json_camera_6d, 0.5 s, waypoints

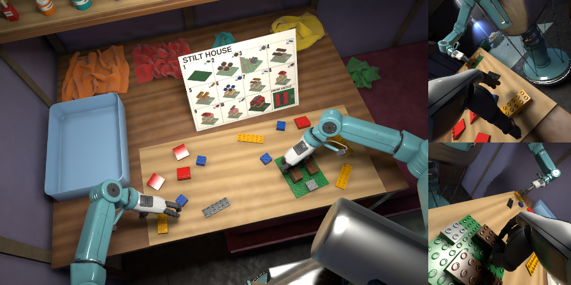R 270 84 1092, 5 46 89, -91 40 -16, 8, tips 18 30 106, 18 61 108, 6 44 66. L -176 233 1020, 6 46 88, -99 10 2, 96, tips 15 12 123, 24 -104 125, 6 -106 125. Base. Camera 1851, -7 -46 -89
{"right": {"position": [0.270, 0.084, 1.092], "rotation": [0.422, 0.793, -0.438, -0.905, 0.396, -0.156], "gripper": 0.008, "thumb": [0.018, 0.030, 0.106], "index": [0.018, 0.061, 0.108], "middle": [0.006, 0.044, 0.066]}, "left": {"position": [-0.176, 0.233, 1.020], "rotation": [0.083, 0.880, -0.468, -0.995, 0.103, 0.017], "gripper": 0.096, "thumb": [0.015, 0.012, 0.123], "index": [0.024, -0.104, 0.125], "middle": [0.006, -0.106, 0.125]}, "base": [0.000, 0.000, 0.000]}

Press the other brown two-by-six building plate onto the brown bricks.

{"right": {"position": [0.271, 0.088, 1.098], "rotation": [0.420, 0.797, -0.435, -0.907, 0.390, -0.161], "gripper": 0.006, "thumb": [0.017, 0.031, 0.105], "index": [0.019, 0.058, 0.107], "middle": [0.006, 0.044, 0.065]}, "left": {"position": [-0.176, 0.233, 1.020], "rotation": [0.083, 0.880, -0.468, -0.995, 0.103, 0.017], "gripper": 0.096, "thumb": [0.015, 0.012, 0.123], "index": [0.023, -0.106, 0.124], "middle": [0.006, -0.107, 0.125]}, "base": [0.000, 0.000, 0.000]}
